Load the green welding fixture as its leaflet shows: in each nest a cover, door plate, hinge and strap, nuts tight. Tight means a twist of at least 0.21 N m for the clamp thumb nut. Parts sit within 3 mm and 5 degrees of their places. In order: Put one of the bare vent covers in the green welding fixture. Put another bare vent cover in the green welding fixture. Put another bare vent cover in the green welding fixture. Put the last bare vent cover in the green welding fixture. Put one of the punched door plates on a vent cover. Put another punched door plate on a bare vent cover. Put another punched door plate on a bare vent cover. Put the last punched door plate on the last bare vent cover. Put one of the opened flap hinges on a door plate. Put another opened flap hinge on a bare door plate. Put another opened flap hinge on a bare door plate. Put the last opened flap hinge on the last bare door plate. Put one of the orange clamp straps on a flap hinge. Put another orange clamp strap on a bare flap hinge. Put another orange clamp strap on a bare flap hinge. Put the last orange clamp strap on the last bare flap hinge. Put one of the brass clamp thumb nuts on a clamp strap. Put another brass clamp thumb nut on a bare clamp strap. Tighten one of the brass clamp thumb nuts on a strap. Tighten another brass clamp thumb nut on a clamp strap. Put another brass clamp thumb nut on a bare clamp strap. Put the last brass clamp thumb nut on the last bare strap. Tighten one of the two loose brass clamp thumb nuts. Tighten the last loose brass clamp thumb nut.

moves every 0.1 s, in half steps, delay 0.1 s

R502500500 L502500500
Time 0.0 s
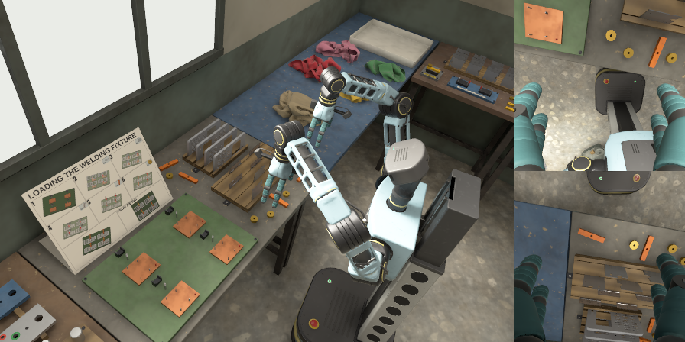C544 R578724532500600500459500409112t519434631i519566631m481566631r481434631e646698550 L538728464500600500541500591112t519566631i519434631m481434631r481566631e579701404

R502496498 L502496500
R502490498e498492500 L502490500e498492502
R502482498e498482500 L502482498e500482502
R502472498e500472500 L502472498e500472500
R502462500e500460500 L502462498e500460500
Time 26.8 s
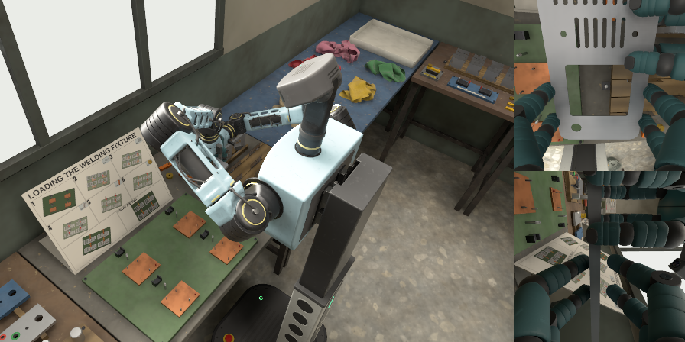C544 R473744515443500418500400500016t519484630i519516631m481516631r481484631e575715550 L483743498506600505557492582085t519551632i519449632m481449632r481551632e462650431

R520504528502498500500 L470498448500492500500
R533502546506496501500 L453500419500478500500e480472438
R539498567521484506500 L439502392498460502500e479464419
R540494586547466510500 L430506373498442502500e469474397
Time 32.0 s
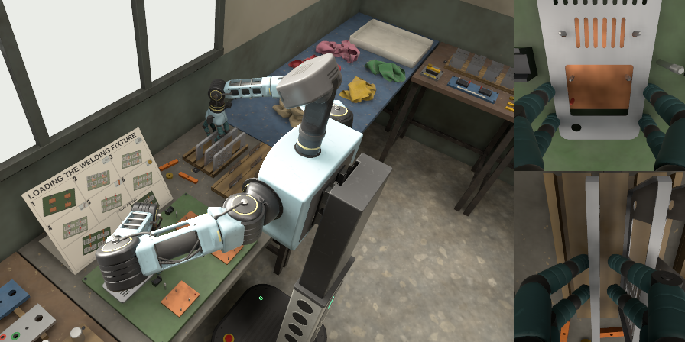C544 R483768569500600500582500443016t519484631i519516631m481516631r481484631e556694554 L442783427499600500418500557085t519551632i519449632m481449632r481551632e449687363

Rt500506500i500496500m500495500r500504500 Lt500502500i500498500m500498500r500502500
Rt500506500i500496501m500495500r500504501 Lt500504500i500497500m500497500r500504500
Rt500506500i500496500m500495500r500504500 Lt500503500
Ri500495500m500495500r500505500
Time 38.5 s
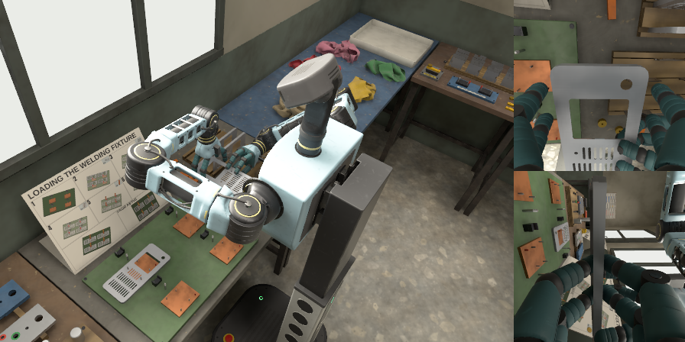C544 R502744495443500418500400500000t519496631i519507631m481506631r481495630e598704552 L483744497509599507554489583104t519560631i519440632m481440632r481561631e449675423

hold
hold
Lt500489500i500510500m500510500r500489500
hold
Lt500490499i500510499m500510499r500490499
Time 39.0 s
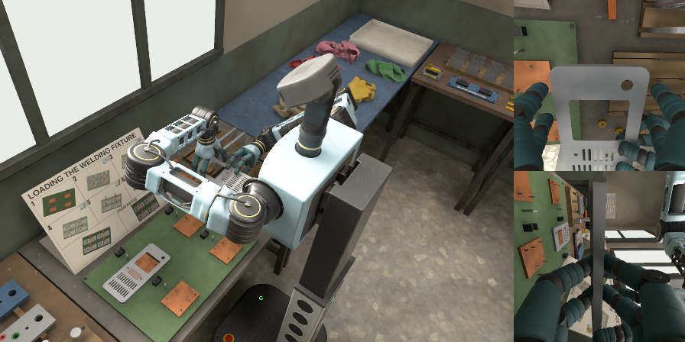C544 R502744495443500418500400500000t519496631i519507631m481506631r481495630e598704552 L482744497509599507554489583099t519558632i519442632m481442632r481558631e449675423

Lt500497501i500507501m500507501r500493501
Lt500488502i500521502m500521502r500480502
R500500498 Lt500479501i500534500m500534500r500466500
Lt500478500i500535499m500535499r500465499
Lt500478500m500534498r500466498
Li500534498
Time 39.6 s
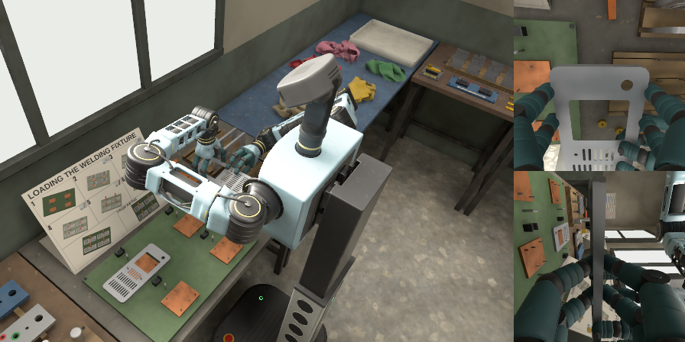C544 R502744495443500418500400500000t519496631i519507631m481506631r481495630e597704552 L482744497509599507554489583085t519550632i519449632m481449632r481551632e449675423

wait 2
Rt500508496i500487493m500488494r500510495
Rt500499500i500499500m500501500r500501500
Rt500498500i500502500m500502500r500498500
Rt500496500i500504500m500504500r500496500
Rt500490500i500509500m500509500r500490500
Rt500488500r500489500
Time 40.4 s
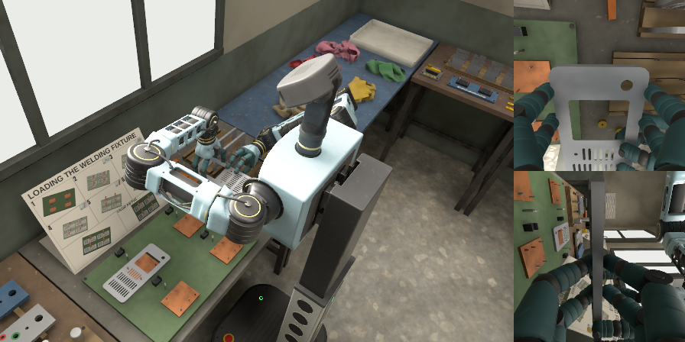C544 R502744495443500418500400500003t519492631i519511631m481510631r481492631e597704552 L482744497509599507554489583085t519550632i519449632m481449632r481551632e449675423

Rt500493500i500504500m500505500r500494500
Rt500498500m500501500
R504500503t500501500 L497498491
R511502510 L491498482
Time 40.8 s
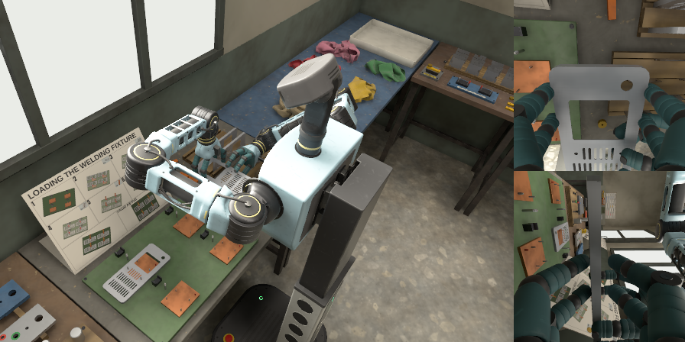C544 R502744495443500418500400500017t519483631i519516631m481516631r481484631e597704552 L482744497509599507554489583085t519550632i519449632m481449632r481551632e449675423

R522504528502498500500 L483502469500508500500
R532504550506496501500 L475510453500520502500
R534500577522484504500 L473520445498540502500
R523494603547466510500 L475534441497562504500
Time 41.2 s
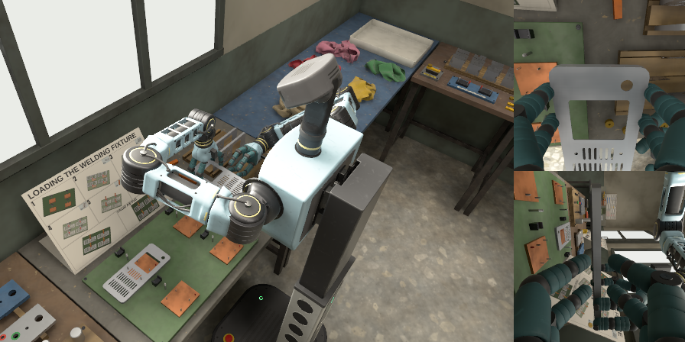C544 R506745501445502417501400497016t519484631i519516631m481516631r481484631e600701552 L479745492509599507561489578085t519550632i519449632m481449632r481551632e446676418

R505488616571448514500 L481542444497578504500
R486488617586438517500 L484548449497586506500
R473488611595434516500 L490550454497590506500
R467490602599432517500 L491550458499590506500
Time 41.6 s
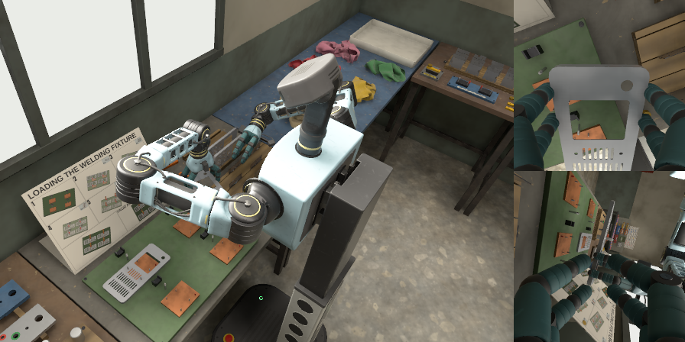C544 R507744516465527410512407467016t519484631i519516631m481516631r481484631e597697554 L476751485508600502585492551085t519550632i519449632m481449632r481551632e445678414

R462490595598432519500 L494550461499590506500
R460492591600432519500e404464514 L494550463501590506500
R457494586600432519500 L496552465501592506500
R455498586600430519500 L497556467501592506500e499512496
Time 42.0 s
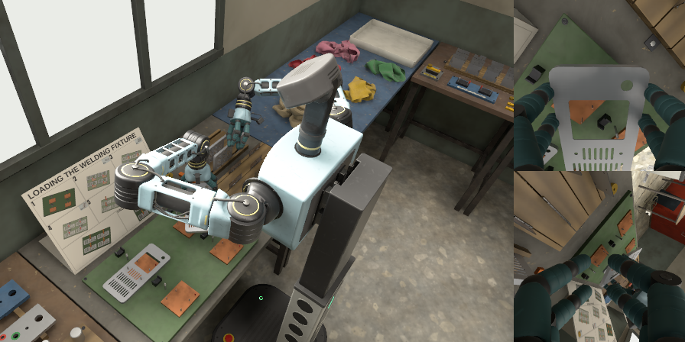C544 R503744531490568427538435435016t519484631i519516631m481516631r481484631e584694557 L475759479505600499600495506085t519550632i519449632m481449632r481551632e444681412

R453504587600430519500 L497562469501590504500
R448514591600430519500 L496570473503588505500
R452530583592436518500 L497572479503574505500
R458550568579446515500 L500570486502552502500
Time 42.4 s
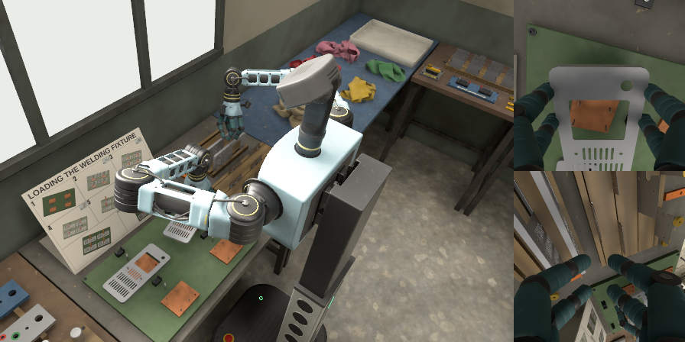C544 R496747546502595468568475431016t519484631i519516631m481516631r481484631e573689558 L474769475502600499591498459085t519550632i519449632m481449632r481551632e444684411

R470554546559460512500 L502556490502530502500
L501534494
hold
R498506502510494504500
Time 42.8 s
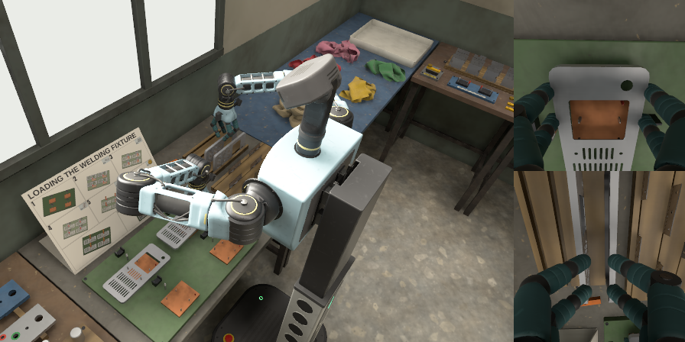C544 R492754554501600498581498442016t519484631i519516631m481516631r481484631e568689557 L474778474501600499582499443085t519550632i519449632m481449632r481551632e444688412

hold
hold
R500500498
R500500498500500500500
R493506503 L502502498498500500500
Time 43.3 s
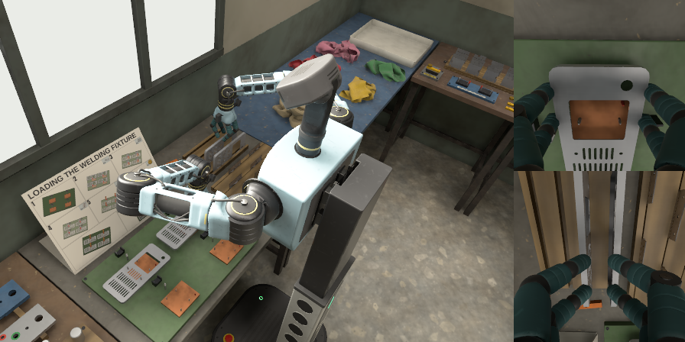C544 R491754555500600500583500443016t519484631i519516631m481516631r481484631e568689557 L474778474500600500582499443085t519550632i519449632m481449632r481551632e444688412

R482516513 L502506498496500501500
R475532518 L502512498495500503500
R475546516 L502516498
R484556511 L502520498
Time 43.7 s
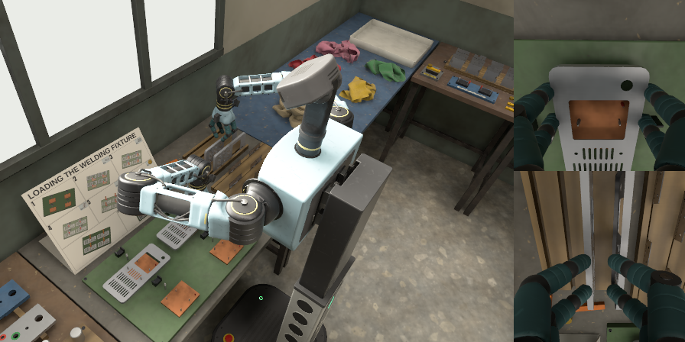C544 R489756556500600500583500443016t519484631i519516631m481516631r481484631e565690557 L474779474500600498582499443085t519550632i519449632m481449632r481551632e445689413

R491556505 L502522498
R500548500 L503518496
R505538495 L500512498
R507526493
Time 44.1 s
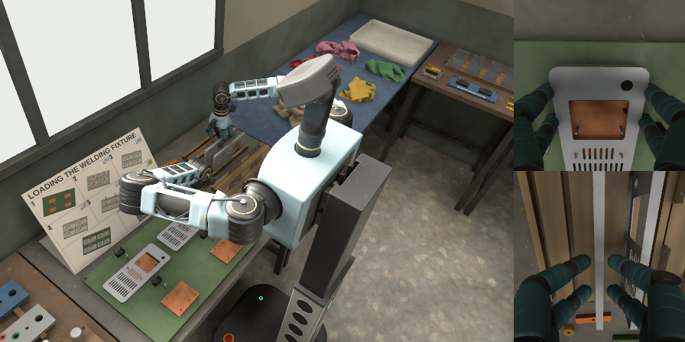C544 R487765558500600500582500443016t519484631i519516631m481516631r481484631e562693556 L474782474499600497582499443085t519550632i519449632m481449632r481551632e445691415

R505514495
L500502498
hold
hold
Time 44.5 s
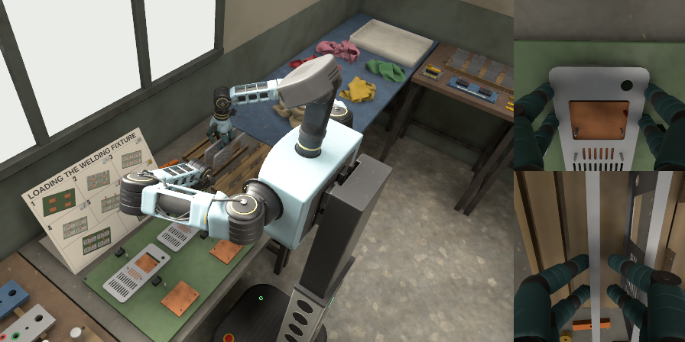C544 R488768557500600500582500443016t519484631i519516631m481516631r481484631e562695555 L474783474499600498582500443085t519550632i519449632m481449632r481551632e445691415

hold
Rt500505500i500495500m500495500r500504500 Lt500489501i500517501m500518501r500483501
Lt500499500i500499500m500500501r500501500
Rt500505500i500495500m500495500r500504500 Lt500502500i500498500m500498500r500502500
Rt500505500i500495500m500495500r500504500 Lt500503500i500497500m500497500r500503500
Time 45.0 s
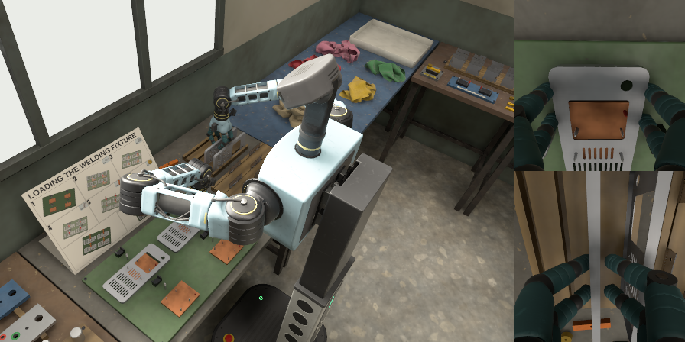C544 R488768558500600500582500443007t519489631i519512631m481512631r481487631e562695555 L474783474499600498582500443089t519552632i519447632m481447632r481552632e445691415

Rt500505500i500495500m500495500r500504500
Rt500505500i500495500m500495500r500504500 Lm500499500
Rt500504500i500495500m500495500r500504500
Rt500500499i500499500m500499500r500504501
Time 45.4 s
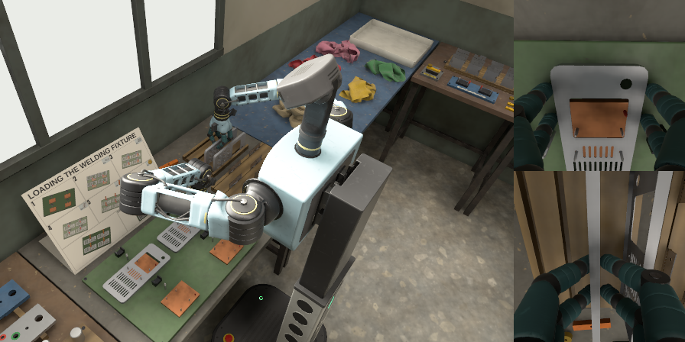C544 R488768558500600500582500443000t519493632i519508631m481508632r481491631e562695556 L474783474499600498582500443092t519554632i519446632m481445632r481554632e445691415

Rt500500499r500504500 Li500499501
Rt500508496i500490495m500489495r500507496
Rt500514494i500481490m500480490r500515491 Lm500501500
Rt500517492i500475485m500474485r500521487
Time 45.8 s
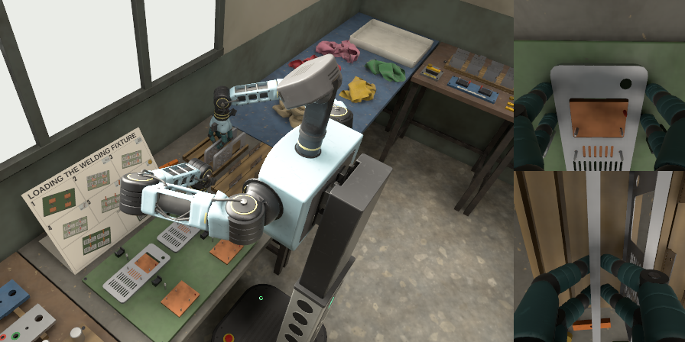C544 R488768557500600500582500443000t519494631i519507631m481507632r481493631e562695556 L474783474499600498582500443092t519554632i519445633m481445632r481554632e445691415

Rm500476485 Li500499500
Ri500476486
hold
hold
Li500499499
hold
hold
Li500498500
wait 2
R500468498 L500484498t500505500i500494499m500495500r500504500
R500436498 L500464498t500506500i500492499r500505500
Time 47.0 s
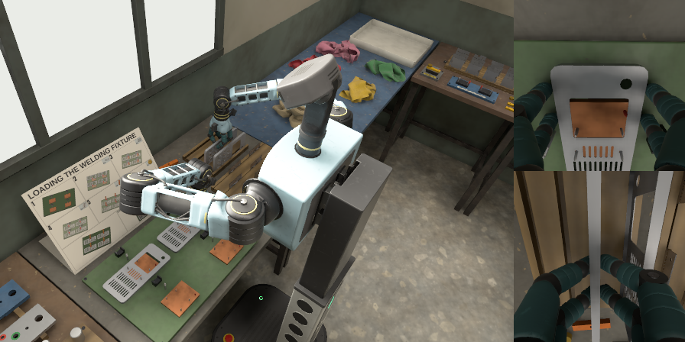C544 R488768558500600500583500444000t519495631i519506631m481506631r481494630e562695555 L474783474499600498582500443094t519554632i519444632m481446632r481555632e445691415

R500392498e511456508 L500436498498496500500m500495499r500505499
R501362496496504499500e509448508 L502414498500488500500i500498499
R499352484480516497500e497450504 L505402507500466500500i500501499m500498499
R495364469459530491500e482460499 L508398515500444498500i500502500
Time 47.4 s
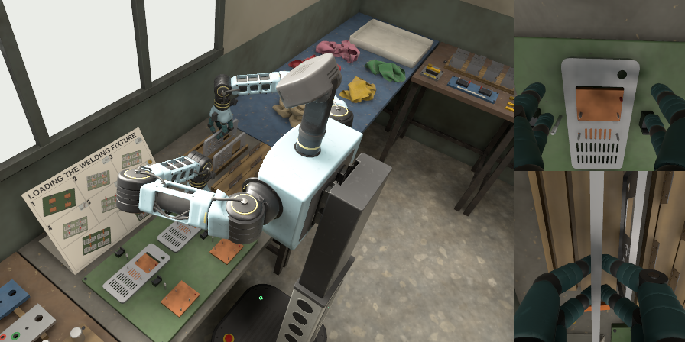C544 R488753558499600499582500443000t519495631i519506631m481505631r481494630e564690557 L474773474499600498584500446106t519560632i519438631m481440631r481560631e445687413

R491402448434548485500 L510404526500426498500
R485444433414560481500 L513414531500416498500
R482476424402568479500 L514422535500412500500
R483498422398572481500 L514428537502412500500
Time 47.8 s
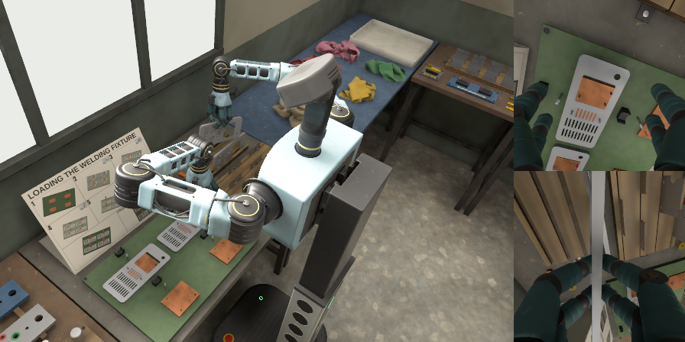C544 R486739550502594467565474429000t519495631i519506631m481505631r481494630e562686556 L476759478501600498598499481104t519560632i519439631m481440631r481560631e444681413

R482508424396574480500m500477486r500521487 L516432537502412502500
R484516426394574480500 L518434539502412502500e511468528
R484520426394576478500 L517436541502410502500e516470537
R484522426394576478500 L519436546502410500500e518466538
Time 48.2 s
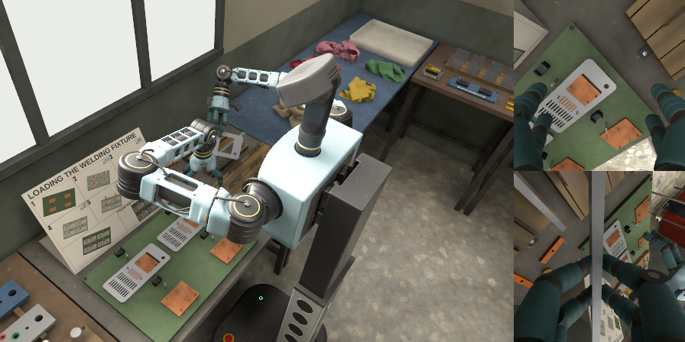C544 R483739537488564425534431436000t519495631i519506631m481505631r481494630e562694555 L478749484500600499596500527104t519560632i519439631m481440631r481560631e446677416

R481524422394576478500 L520434550502410500500
R476524415396574480500 L522432552502414500500
R469522410410566483500 L522436552502426502500
R464518411428552484500 L521442546500440502500
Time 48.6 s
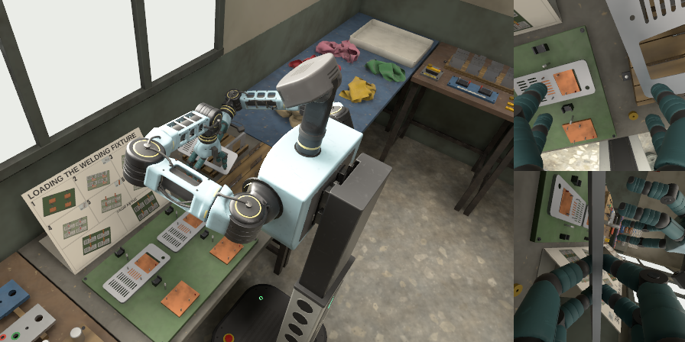C544 R478742525459521411508404474000t519495631i519506631m481505631r481494630e570707553 L481739492500600500574500568104t519560632i519440631m481440631r481560631e449671422

R473512433451534488500 L515460531500462500500
R483506459473520493500
L503490505502492500500
hold
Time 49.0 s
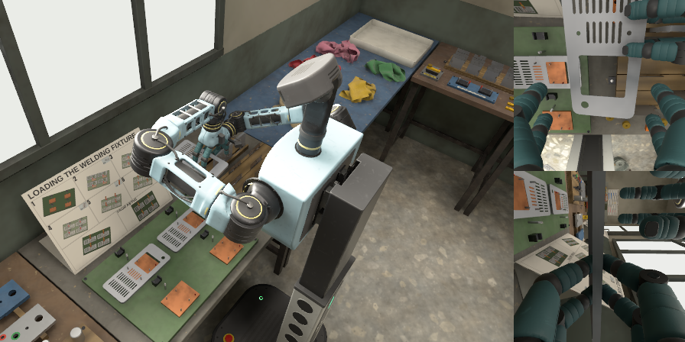C544 R474744516444501417500400499000t519495631i519506631m481505631r481494630e575715550 L483733497500600499558500582104t519560632i519440631m481440631r481560631e452668428

R501500494
hold
B499500500
B490499501
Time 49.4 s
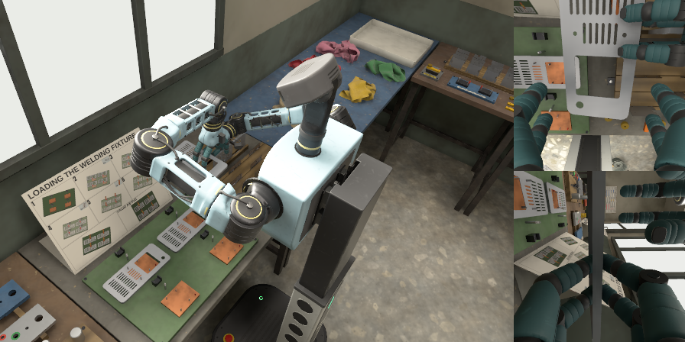C544 R474744515443500418500400500000t519495631i519506631m481505631r481494630e576716550 L483733497500600500557500582104t519560632i519440631m481440631r481560631e452668428

B475497502
B461495503
B454494503
B456494503
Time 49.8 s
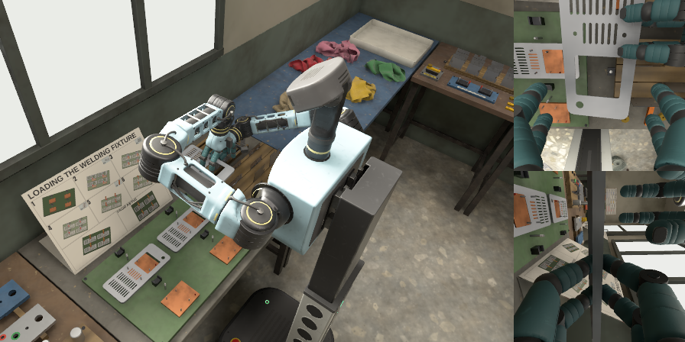C544 R482744509444500417500400500000t519495631i519506631m481505631r481494630e584715546 L492733492500600500557500582104t519560632i519440631m481440631r481560631e460668423

B467495503
B484498501
hold
hold
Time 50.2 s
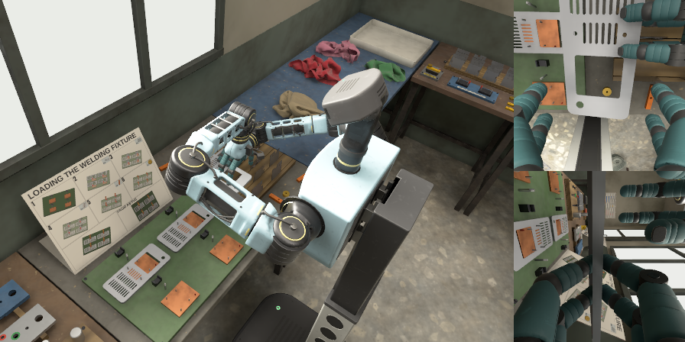C544 R494743503444500417500400500000t519495631i519506631m481505631r481494630e594716539 L503732485499600500556500583104t519560632i519440631m481440631r481560631e473668416

Rt500514493i500475485
hold
hold
hold
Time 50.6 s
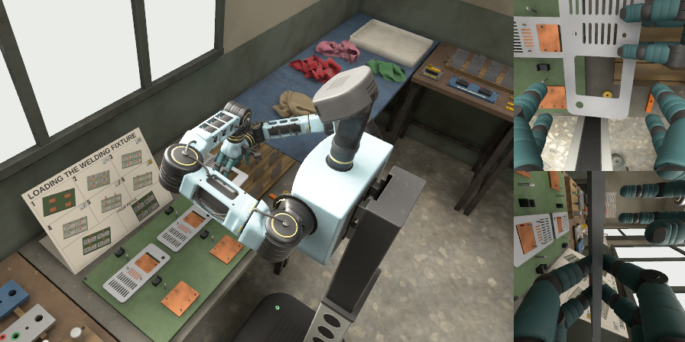C544 R492744503444500417500400500000t519495631i519506631m481505631r481494630e594716539 L502733486500600500556500583104t519560632i519440631m481440631r481560631e472668416

hold
L496502499
hold
hold
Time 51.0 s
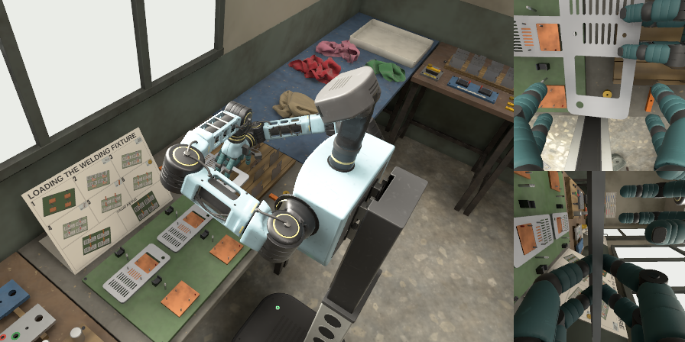C544 R492744504444500417500400500000t519495631i519506631m481505631r481494630e594716539 L502733486500600500556500583104t519560632i519440631m481440631r481560631e472668416

hold
L497514491508502491500
L490530488515504484500
L490544488517504481500
